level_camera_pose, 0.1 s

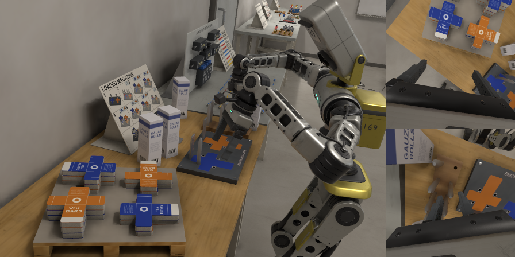R 251 627 1714, 0 100 0, 23 0 -97, 36. L 126 506 1035, -37 93 -6, -17 0 99, 110. Base. Camera 771, 4 40 91, 100 -9 0
R563657679500600500523500403036 L532626509463593494483500599110 B500500500

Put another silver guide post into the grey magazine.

R563665679
